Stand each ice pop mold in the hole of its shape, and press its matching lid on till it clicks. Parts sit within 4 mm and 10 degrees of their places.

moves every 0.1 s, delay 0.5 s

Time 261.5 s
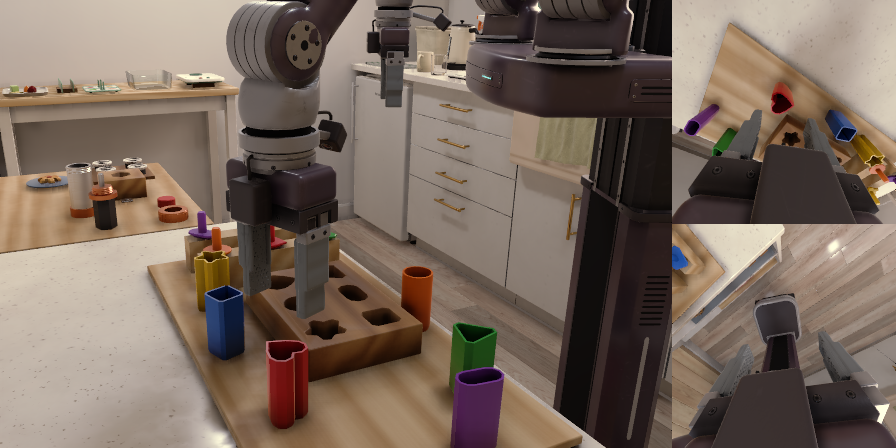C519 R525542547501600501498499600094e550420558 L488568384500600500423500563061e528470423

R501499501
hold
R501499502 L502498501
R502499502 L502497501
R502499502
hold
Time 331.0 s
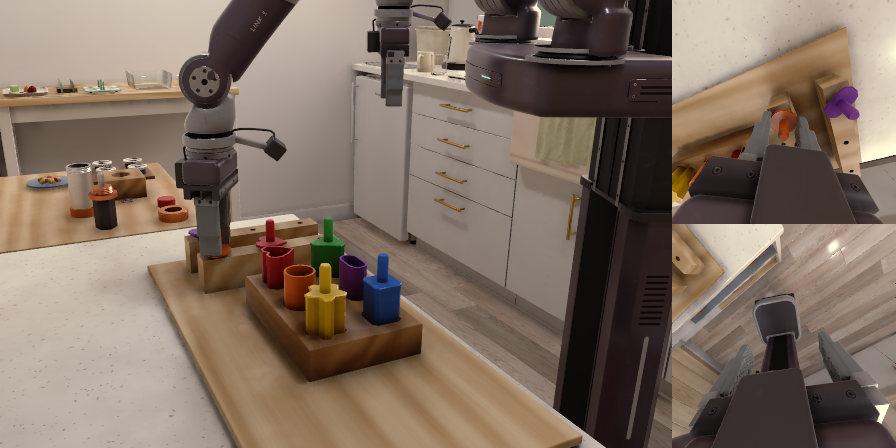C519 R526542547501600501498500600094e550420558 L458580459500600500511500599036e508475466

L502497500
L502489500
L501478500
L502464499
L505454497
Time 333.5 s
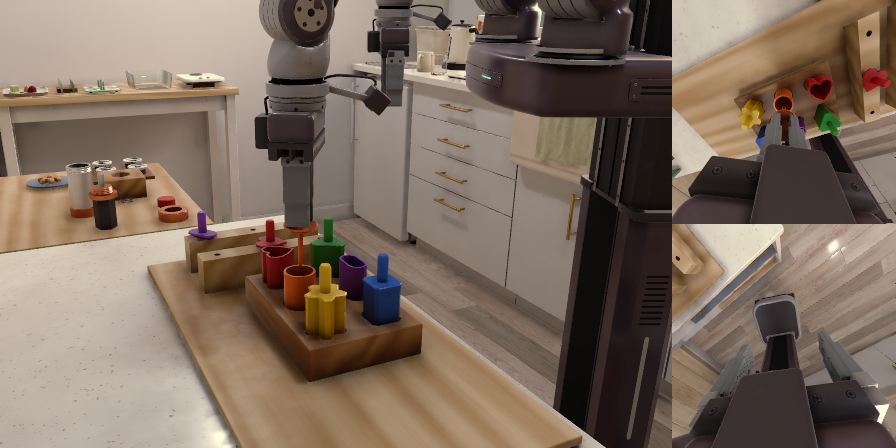C519 R526542547501600501498499600094e550420558 L490559426500600500511500599012e528448447

L501521501
L501515501
L501511501
L501509501
L501508501
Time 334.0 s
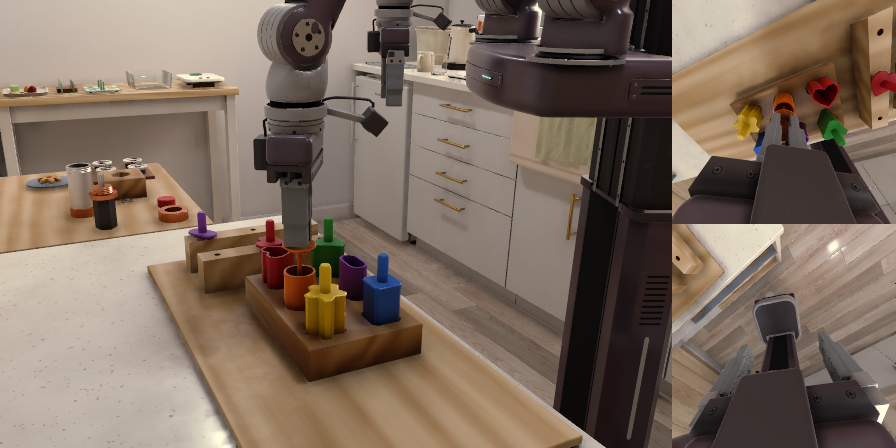C519 R526542547501600501498499600094e550420558 L489568425501600500511500599012e525454445

L501509501
L501510501
hold
hold
L502504501
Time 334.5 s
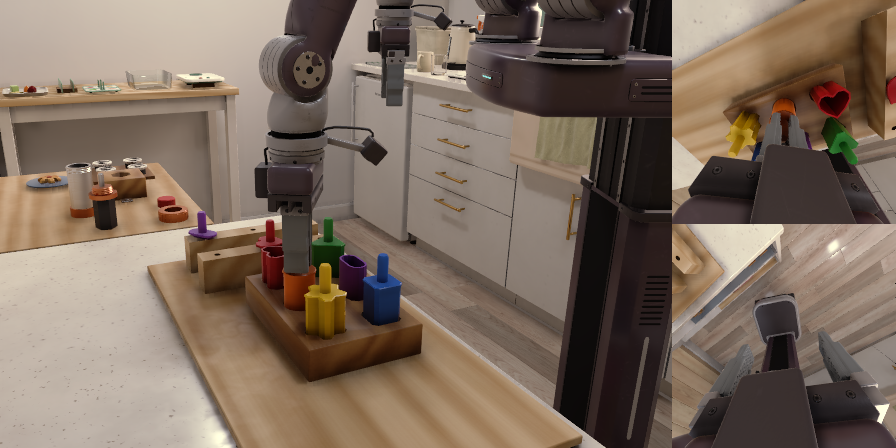C519 R526542548501600500498500600094e550420558 L489574425500600500511500599012e523459444

L502500501500500500512
L502499501
hold
hold
L501496501
L501487501
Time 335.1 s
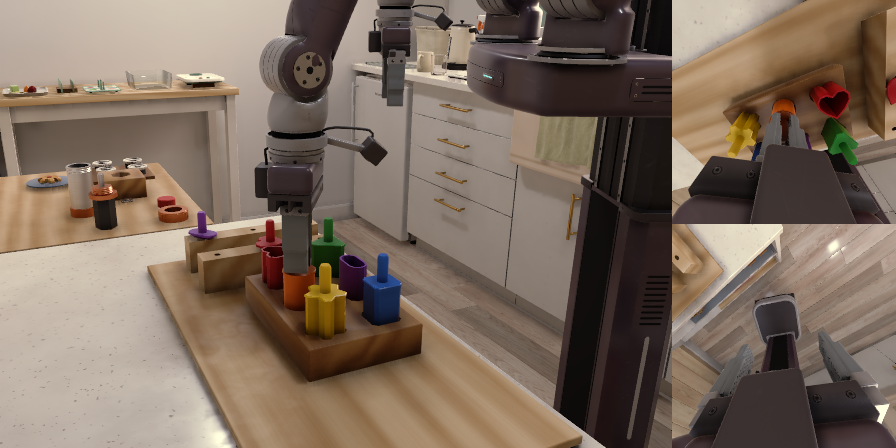C519 R526542548501600500498500600094e550420558 L489574426500600500511500599012e523459445

L500475502500501500500
L498462509500504500500
L496457519500507500500
L491470535500512500500
L487488549500516500512
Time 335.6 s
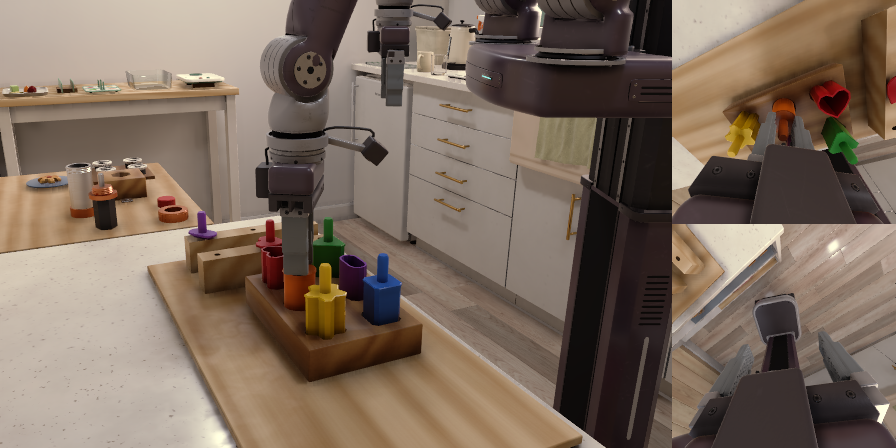C519 R526542547501600501498499600094e550420558 L490573426500600500511500599024e524457445

L484503555500518500500
L484511556501519500500
L485517555501519499500
L487519551501518500500
L491521538501514500500
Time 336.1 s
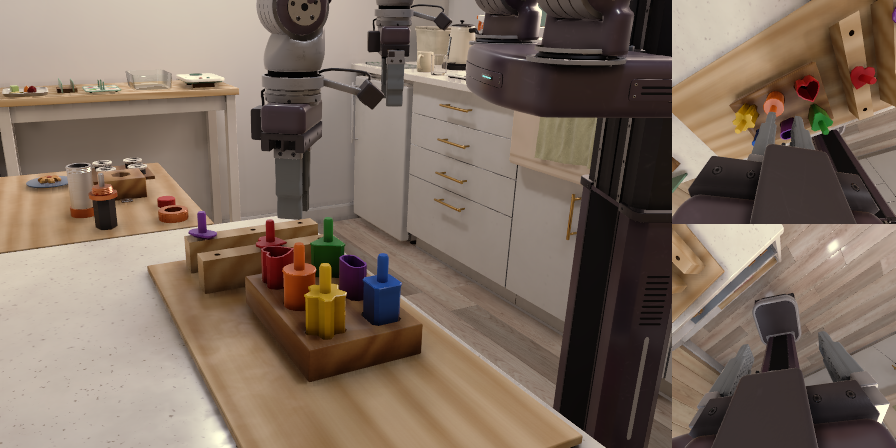C519 R526542547501600501498499600094e550420558 L487557436499600499524501597028e526445455

L495521524500509501500
L498514511500505501500
hold
hold
hold
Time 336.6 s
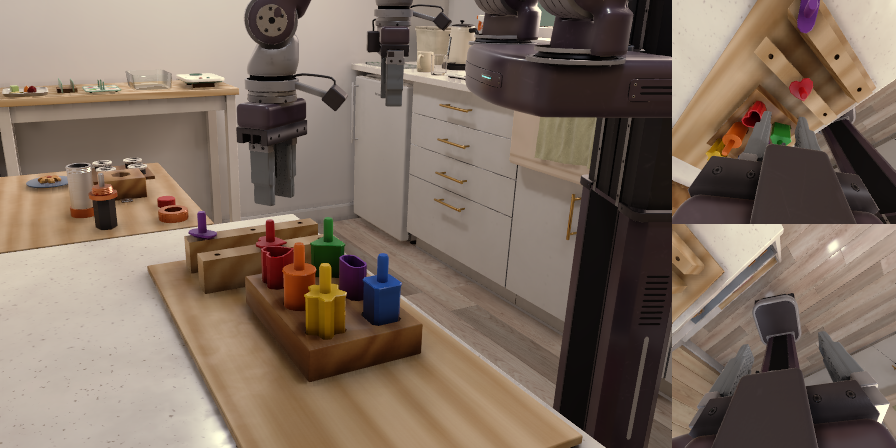C519 R526542547501600501498499600094e550420558 L478564462500600500554500584036e519452469

L500505503
L498512505
L498518504
L499520502
L501519500
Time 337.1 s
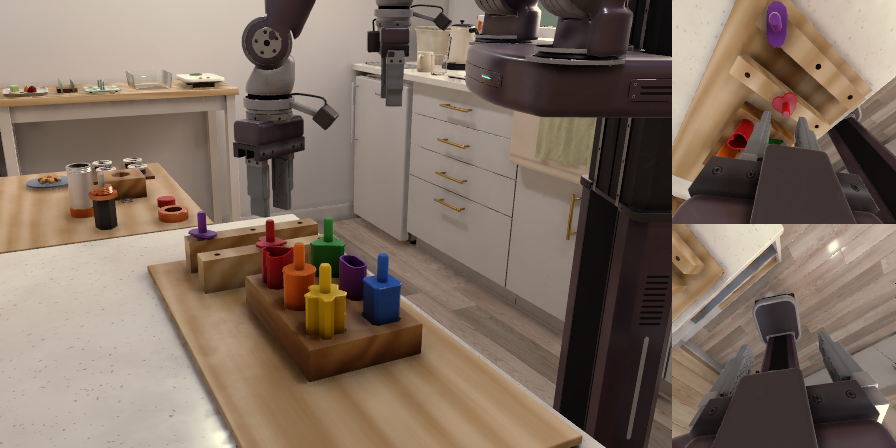C519 R526542547501600501498499600094e550420558 L477569466500600500559501581036e517455471

L501515500
L501508500
hold
hold
L501499500501500500464
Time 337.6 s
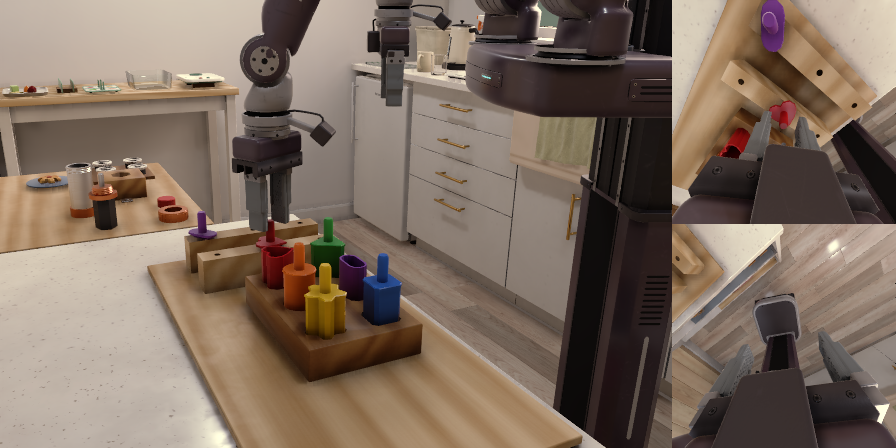C519 R526542547501600500498500600094e550420558 L476577468500600500559500581036e514462471

hold
hold
hold
L501498501
L501489501
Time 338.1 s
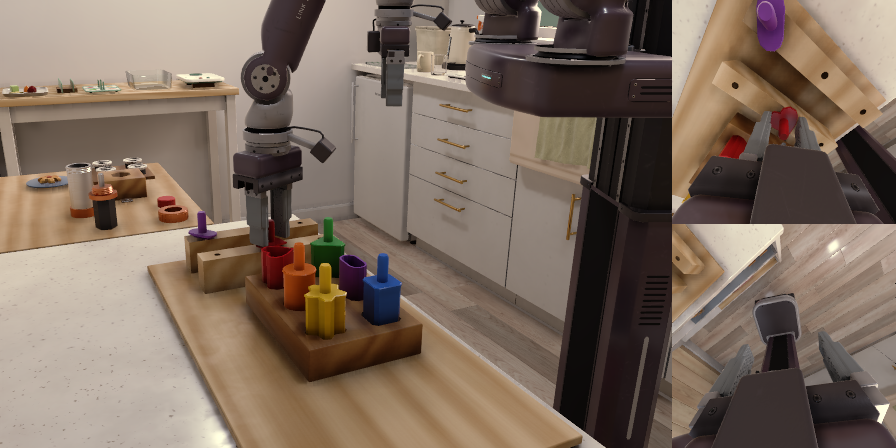C519 R526542547501600501498500600094e550420558 L476580468500600500559500581034e513464471

L501477500499499500500
L502465499500497500500
L502459497500494500500
L504461488500488499500
L506469478500483499500
L508478469500481499500
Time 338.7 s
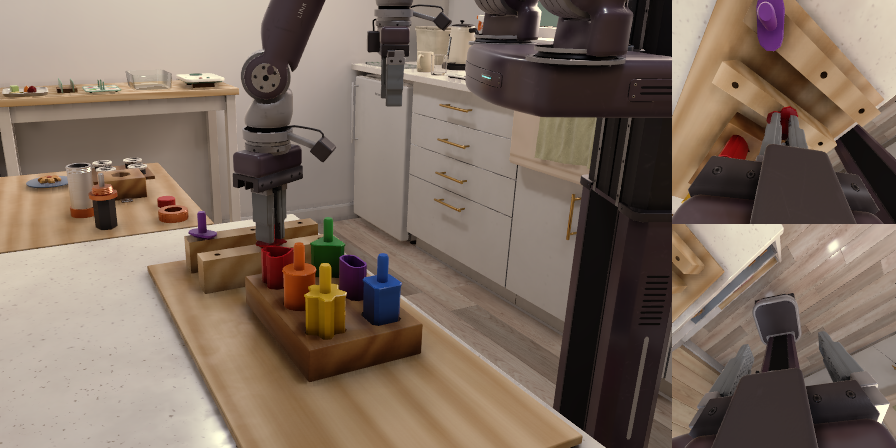C519 R526542547501600501498499600094e550420558 L476577468499600500559500581012e514460471

L508485464500480500500
L509491462500480500500
L509495463500481500500
L508502471499486500500
L505509481499491500500
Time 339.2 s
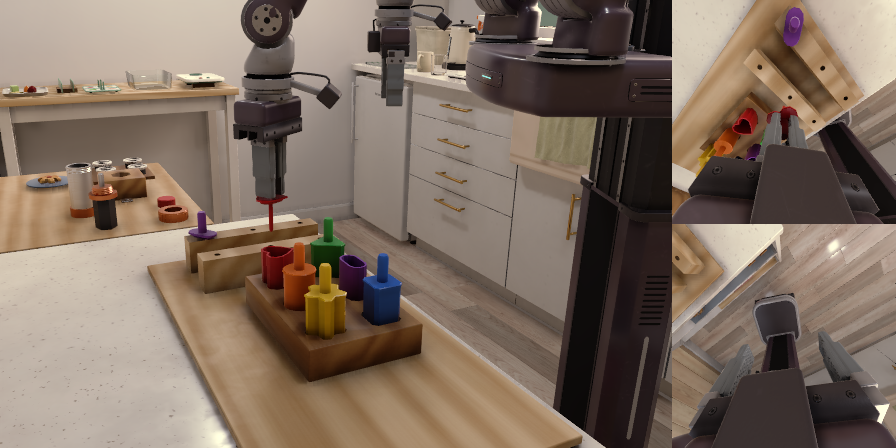C519 R526542548501600500498500600094e550420558 L478560461499600500542500591012e521448467

L503508491499495499500
hold
L501499500500500500500
hold
hold
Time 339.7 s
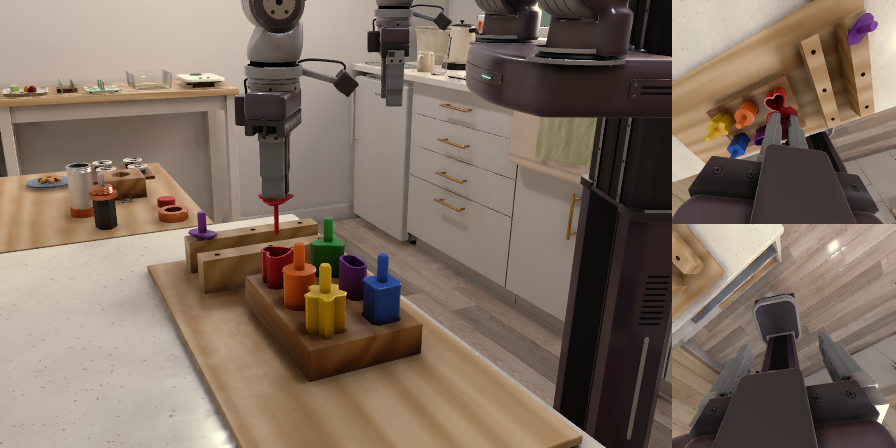C519 R526542547501600501498499600094e550420558 L482558444499600500512500599012e524447457

L501507501
L500516500
L500523500
L500525500
L501521501
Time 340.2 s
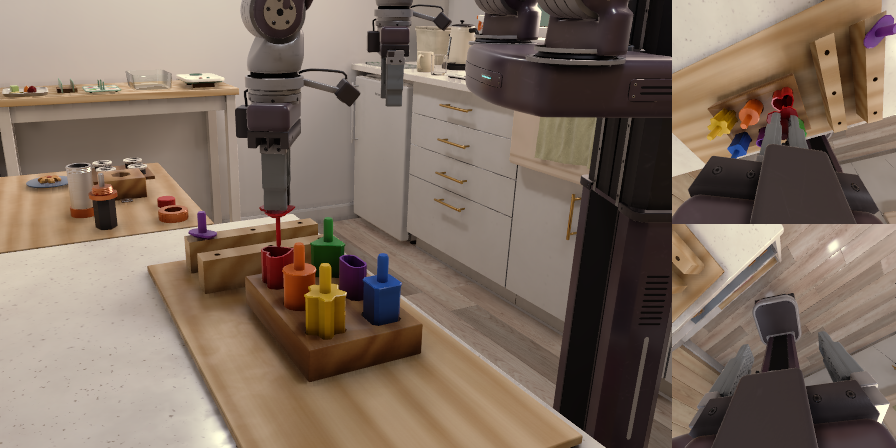C519 R526542547501600501498499600094e550420558 L482559442500600500509500600012e523448456

L501515501
L501511501
L501509501
L502508501
L501511501500501500500
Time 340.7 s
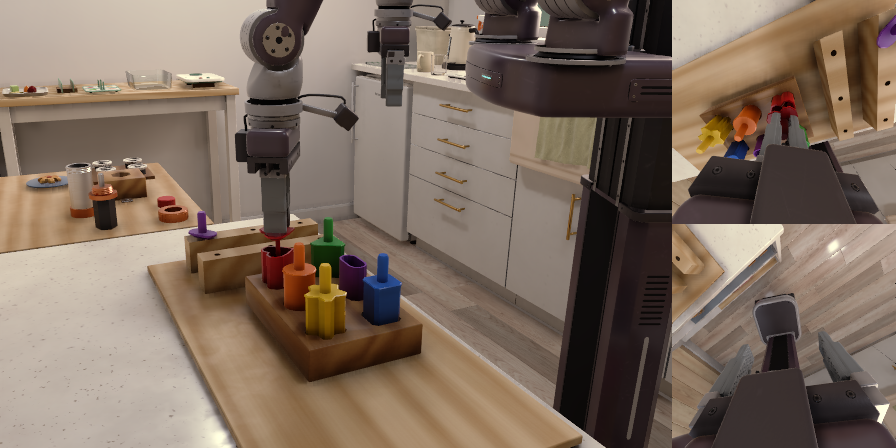C519 R526542547501600501498499600094e550420558 L482570442501600500510499600012e519456455

hold
L502511500
L502511500
hold
L502510501
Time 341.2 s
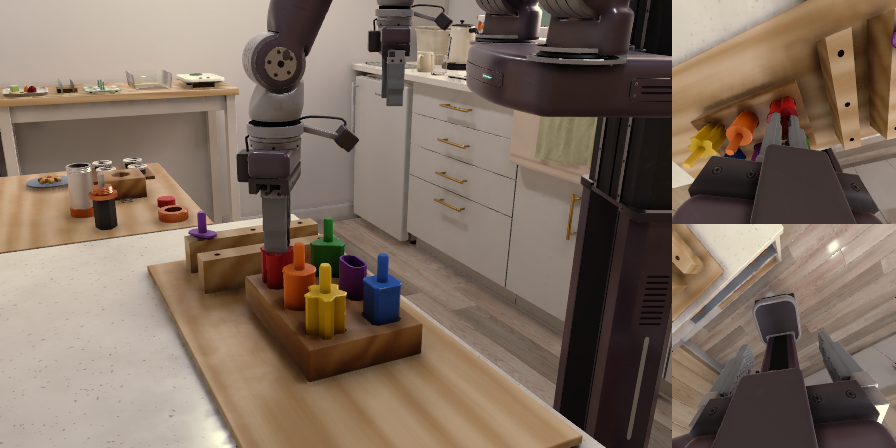C519 R526542548501600500498500600094e550420558 L482573442500600500510500600012e518459455

L502504501
L502500500500500499512
L502498500
hold
hold
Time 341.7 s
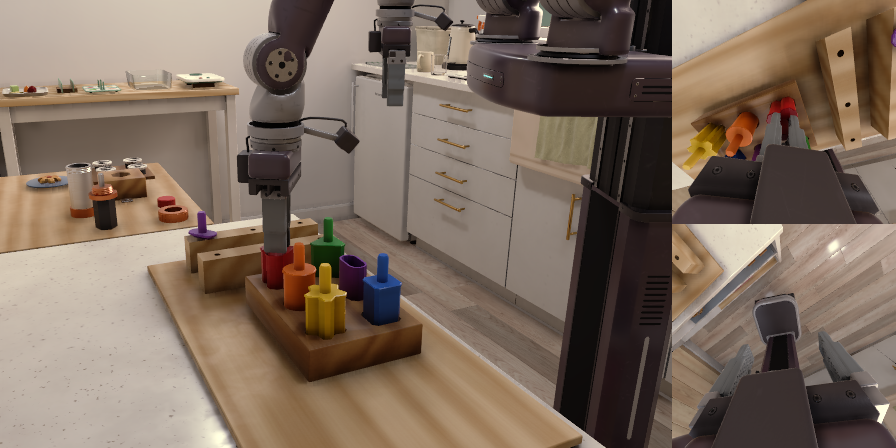C519 R526542548501600500498500600094e550420558 L482574442499600500510500599012e518459455

L502497501
L501490501
L500480502
L496469505
L491463511
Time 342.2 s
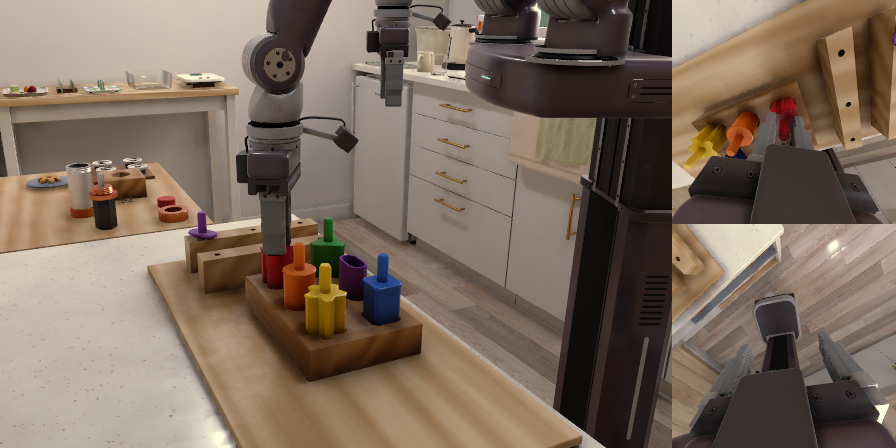C519 R526542547501600501498499600094e550420558 L482573442500600500510500599024e518458455

L482472523500499500500
L472486533500499500512
L468499538
L466504539501499500500
L467507538
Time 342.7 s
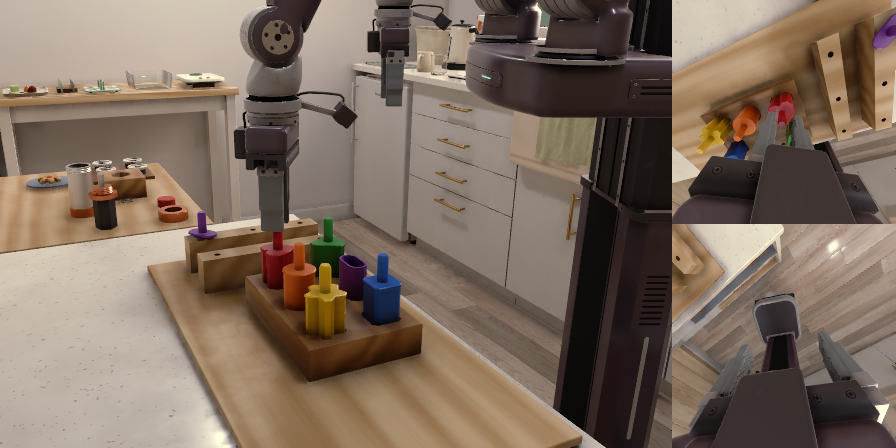C519 R526542547501600501498499600094e550420558 L480562444500600500510500599024e521451458

L468508538
L469511537500499501500
L472514534
L480516525
L488516515
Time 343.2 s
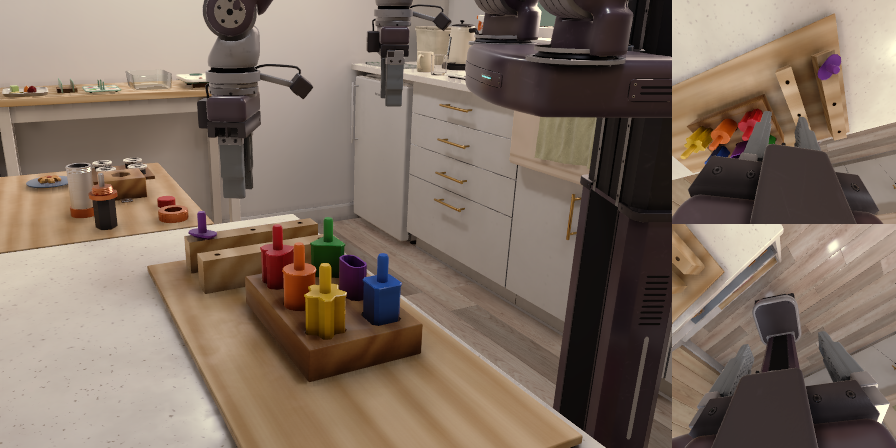C519 R526542547501600501498499600094e550420558 L462561464501600500508500600036e514456469

L495511506
hold
hold
hold
L499505500
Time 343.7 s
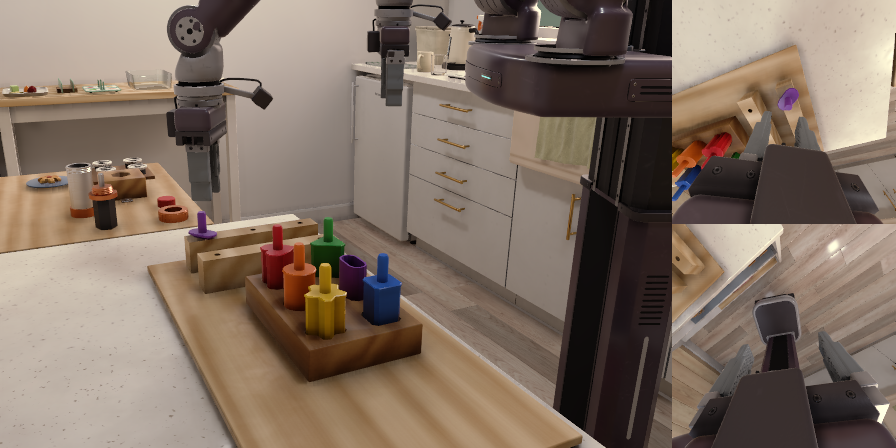C519 R526542548501600500498500600094e550420558 L451568476501600499507500600036e507470477

L496512500
L497518500
L499520500
L501519500
L501516500
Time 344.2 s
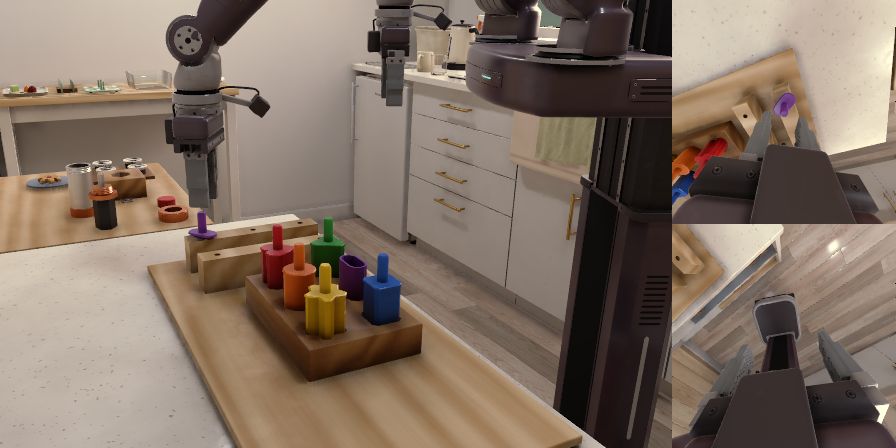C519 R526542548501600500498500600094e550420558 L450570477500600500508500600036e507472477

L501509501
hold
hold
L502499500500500500464
hold
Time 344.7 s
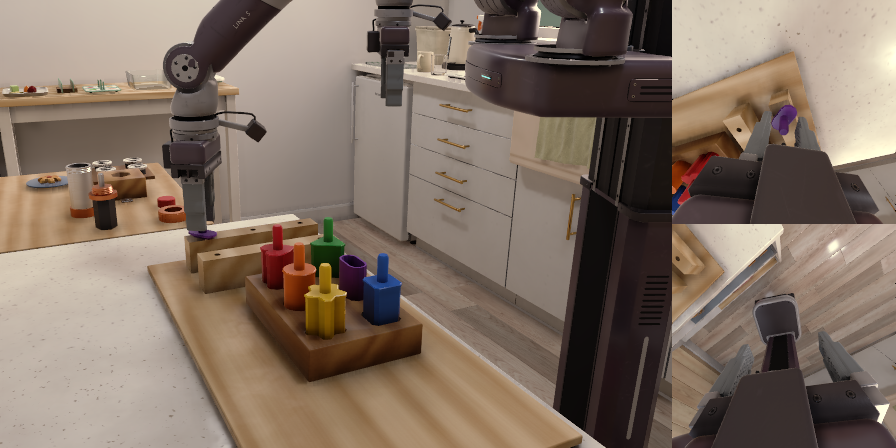C519 R526542547501600500498500600094e550420558 L449580476500600500508500600036e505481477

hold
hold
L501497500
L501488500
L501477500
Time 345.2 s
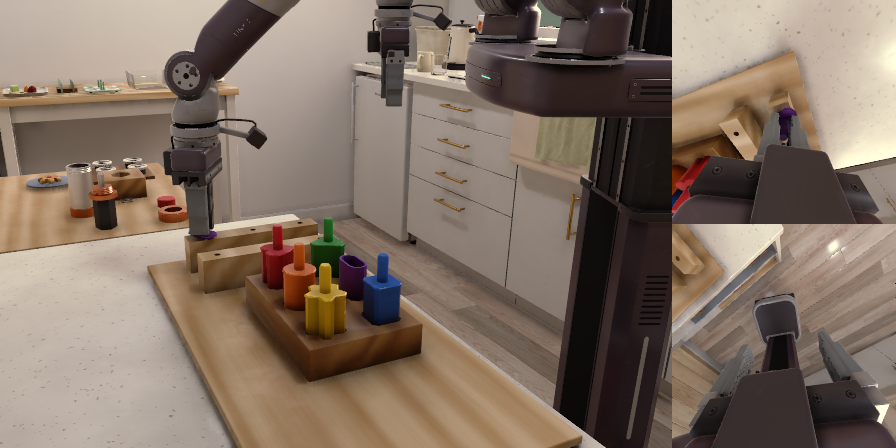C519 R526542547501600501498500600094e550420558 L449580477500600500508500600012e505481477

L502462499
L506452497500501500500
L517453489500504500500
L529463479500507500500
L539477471500510499500
L544488468500513499500
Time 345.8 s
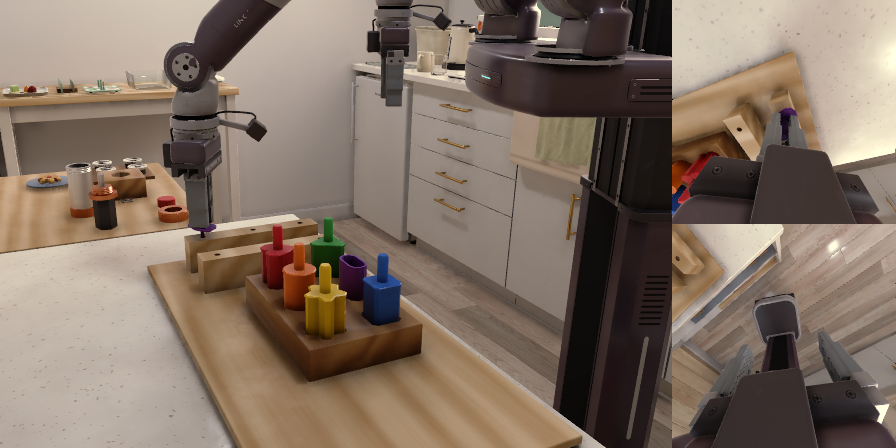C519 R526542547501600501498500600094e550420558 L449572476500600500508500600012e506474477

L546495466500516499500
L546498466499517499500
L546499466499517499500
L547498466499517499500
L547498466499517499500
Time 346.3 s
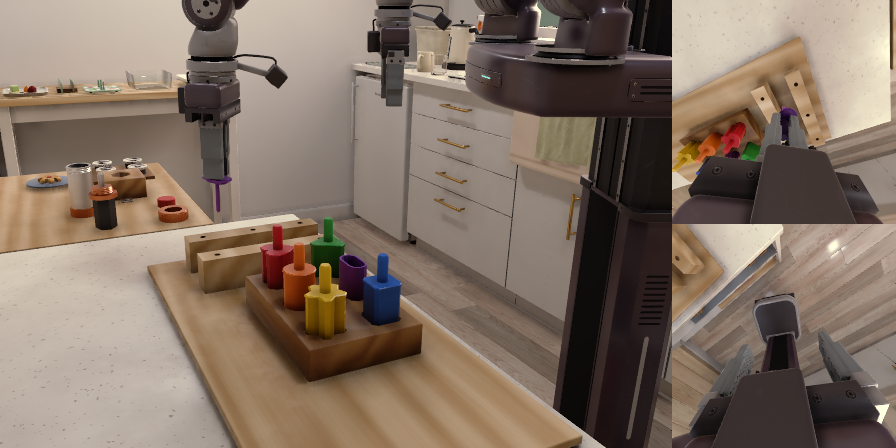C519 R526542548501600500498500600094e550420558 L462556467499600500519500598012e516452471

L546499466499515499500
L546501466499512499500
L544504468499509500500
L533509477500506500500
L521512486
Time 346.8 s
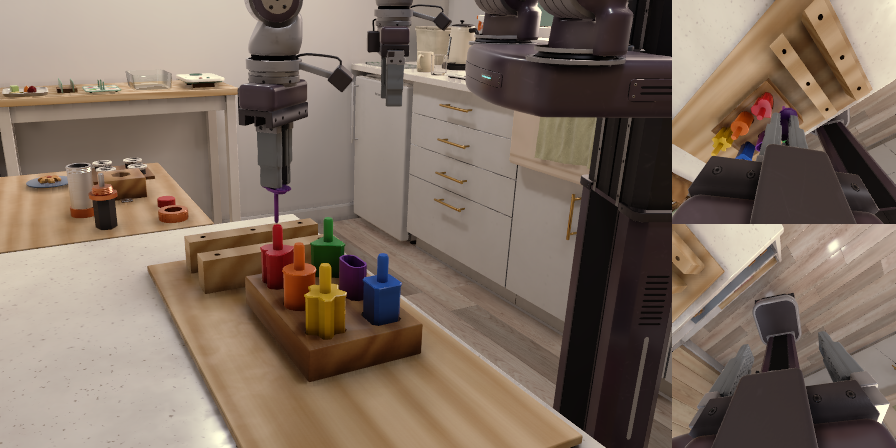C519 R526542547501600500498500600094e550420558 L485555450499600501547500588012e528442460

L510509494499501499500
hold
hold
hold
hold
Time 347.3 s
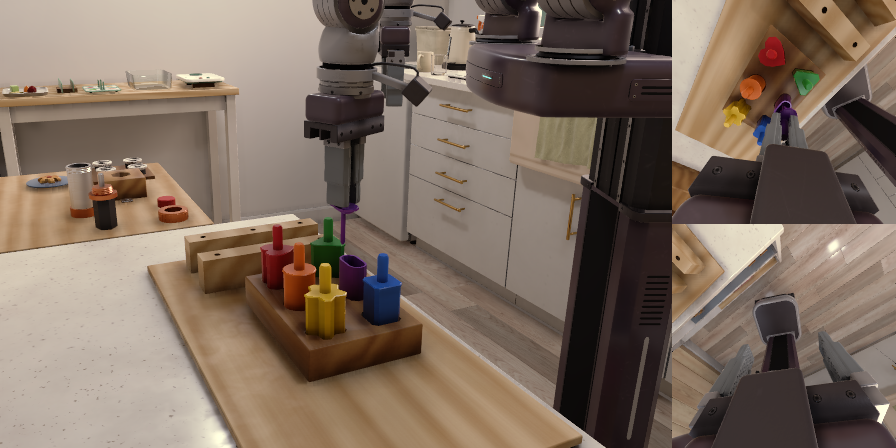C519 R526542547501600501498500600094e550420558 L505558435499600501561500579012e535441451

L501499500
hold
L501499500
hold
hold
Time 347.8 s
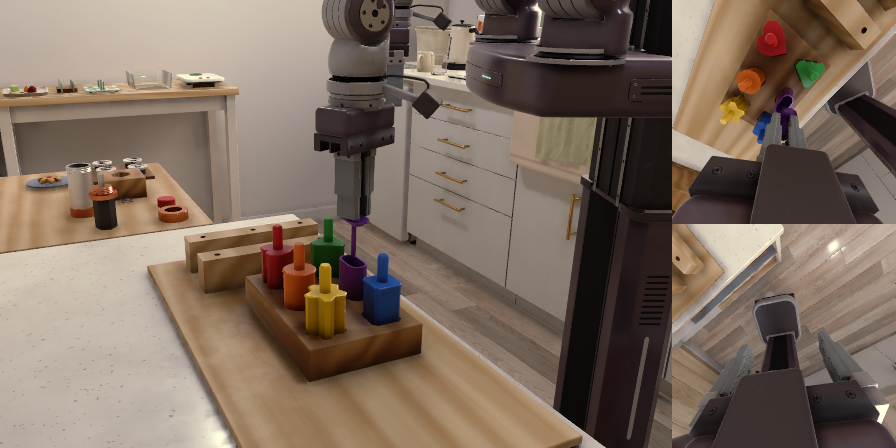C519 R526542547501600501498499600094e550420558 L506560434500600500562500579012e535441450

L501507501
L501516501
L501523501
L500525501
L500521501
L501515501
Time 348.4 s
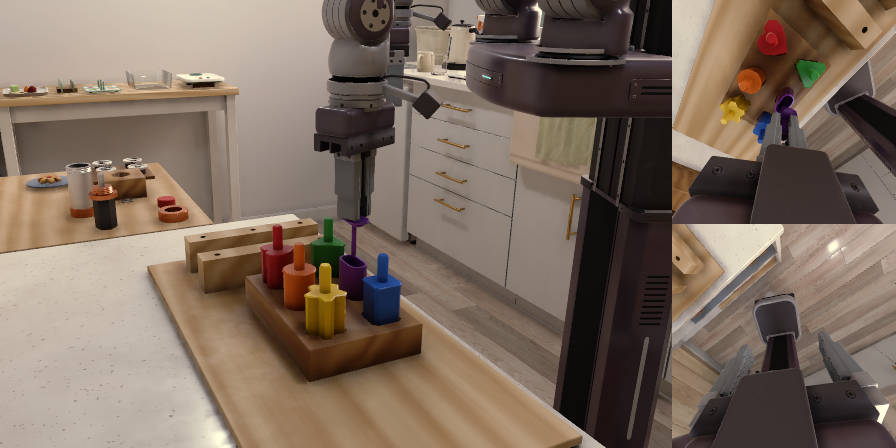C519 R526542547501600501498499600094e550420558 L506560434500600500562500579012e535442450

L501510501
L502509501
L501508501
L501511501
L501512501
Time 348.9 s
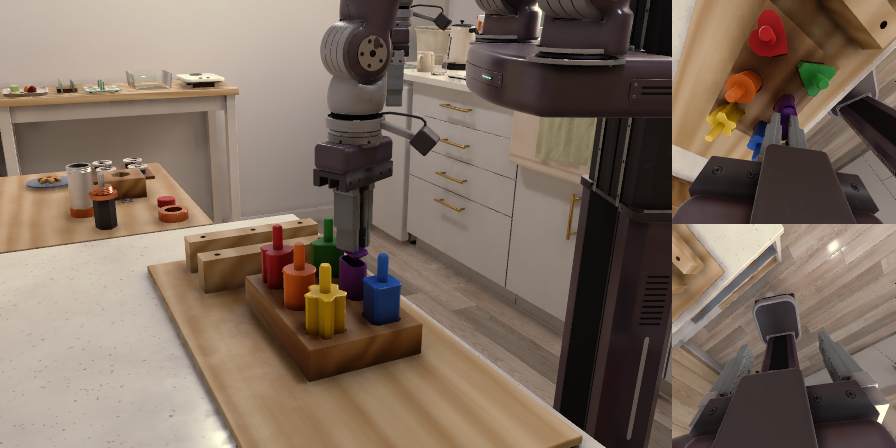C519 R526542547501600501498499600094e550420558 L506571434500600500562500579012e530451447

hold
L502510500
hold
L502509500
L502505500
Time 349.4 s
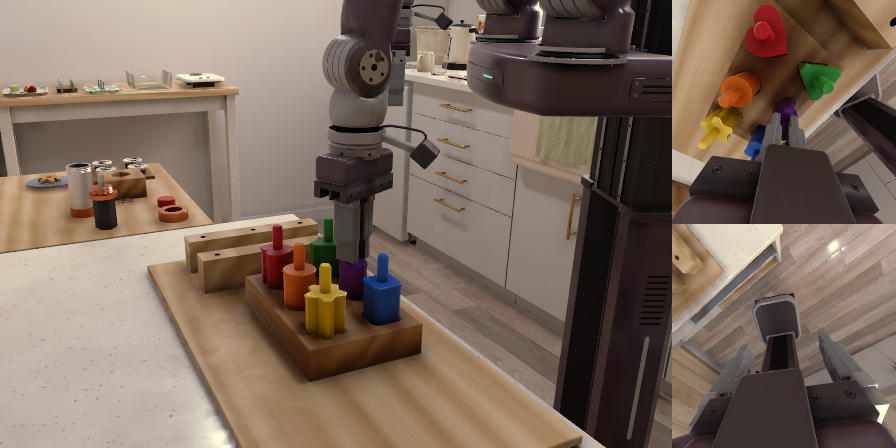C519 R526542548501600500498500600094e550420558 L506574434499600500562501579012e529452447

L502500500500500499512
L502499500
hold
L501499501500500500500
L501498501
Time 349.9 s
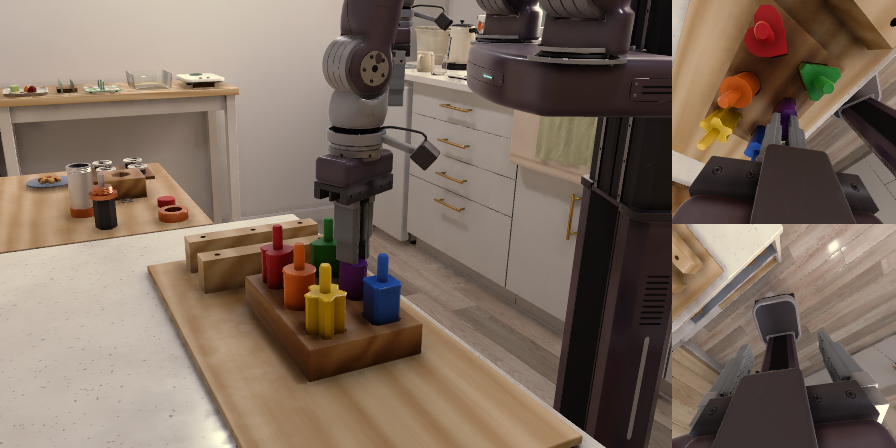C519 R526542548501600500498500600094e550420558 L506574434499600500562501579012e529452447

L501491501
L501482501
L501471501
L503463501
L508460501
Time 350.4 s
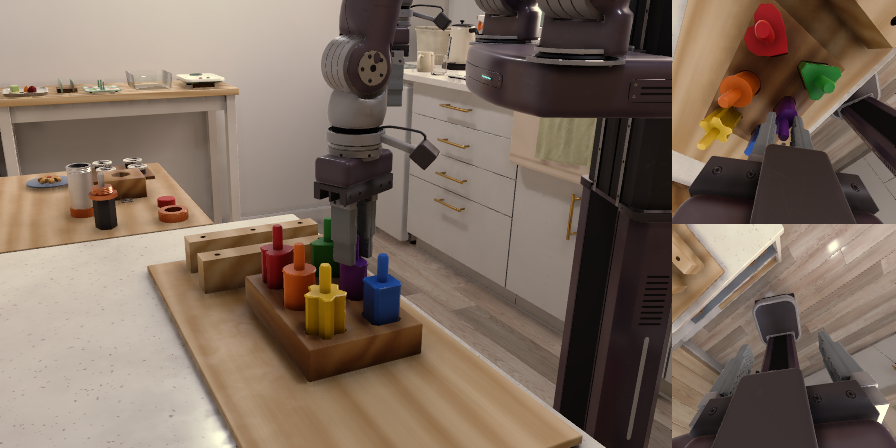C519 R526542547501600501498499600094e550420558 L506574434500600500562500579024e529452447

L515462501500500500540
L525469501500500500540
L532476501501500499540
L530484501501500499535
L523491501
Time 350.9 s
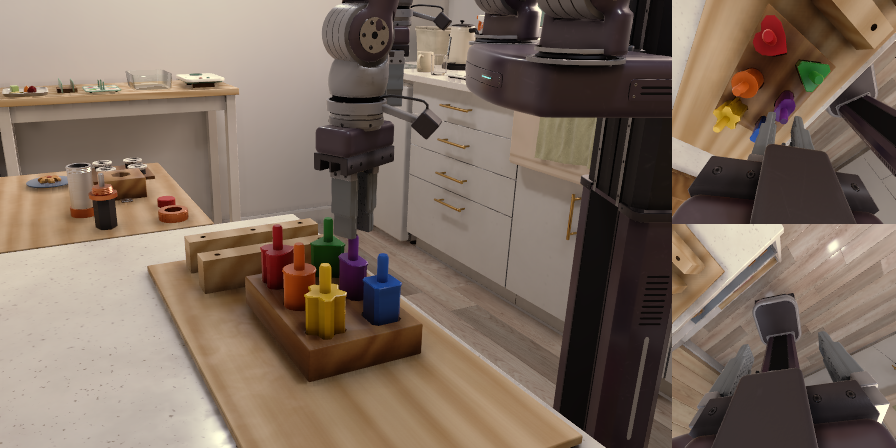C519 R526542547501600501498499600094e550420558 L507561434500600500562500579024e536440451

L513496501
hold
hold
hold
hold
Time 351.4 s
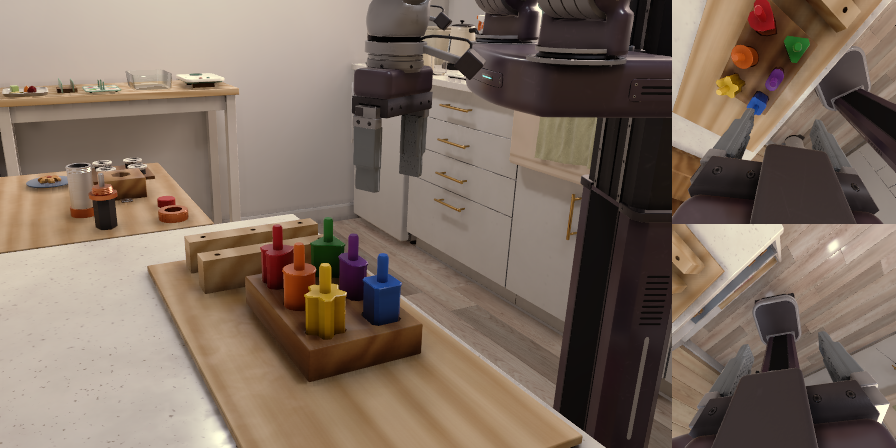C519 R526542547501600501498499600094e550420558 L519548434499600500562500579094e548430453

hold
hold
hold
L501499502
hold
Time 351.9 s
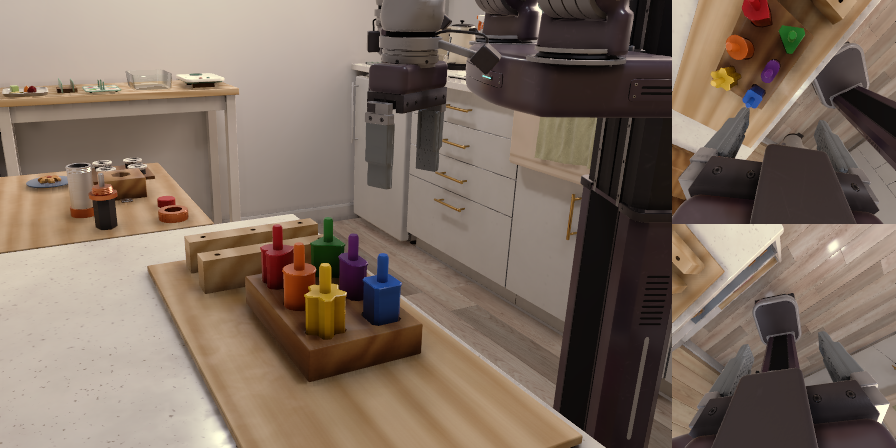C519 R526542547501600501498499600094e550420558 L521548434500600501562499579094e549430453

hold
hold
hold
hold
hold
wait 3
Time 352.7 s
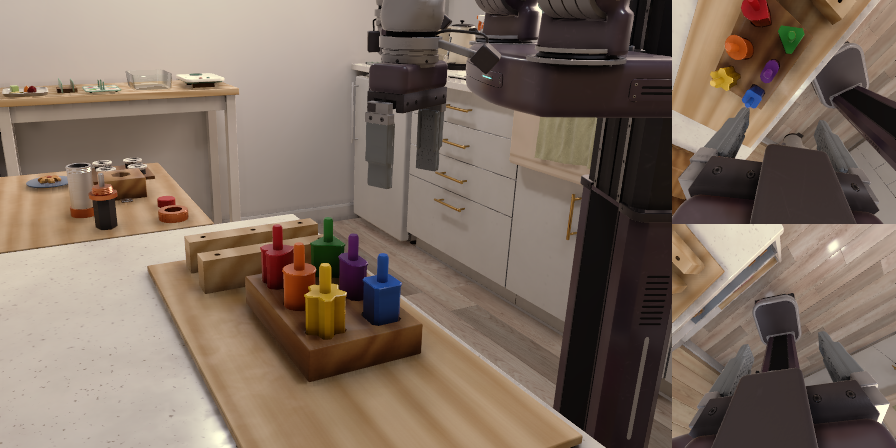C519 R526542547501600501498499600094e550420558 L521548434500600501562499579094e549430454

hold
hold
hold
hold
hold
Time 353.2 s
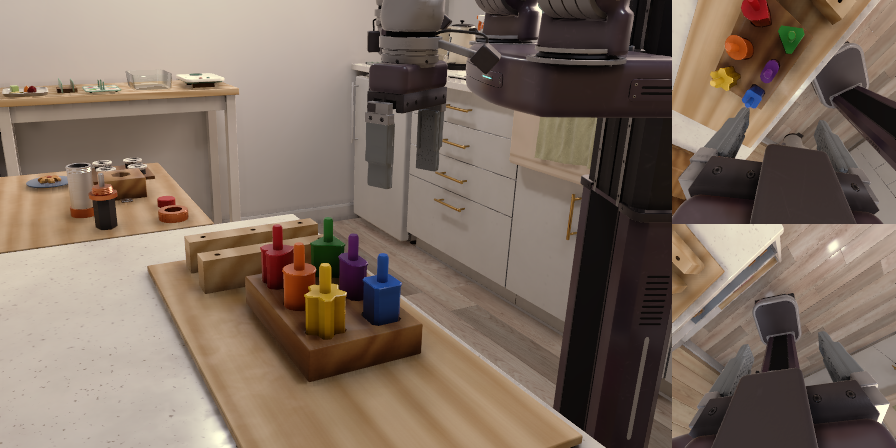C519 R526542547501600501498499600094e550420558 L521548434500600501562499579094e549430454

done
